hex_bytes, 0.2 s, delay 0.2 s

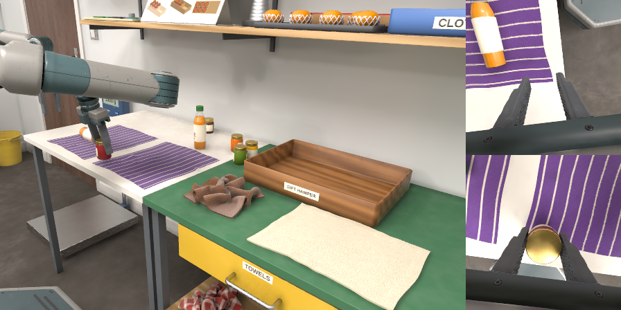R -466 469 1249, 13 98 16, 77 0 -64, 51. L -752 382 1468, 1 100 0, -65 0 -76, 45. Base. Camera 529, 1 36 93, 100 -3 0

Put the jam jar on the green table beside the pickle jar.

93D993826800800800A5F8057FF7FF800800800A69800800800
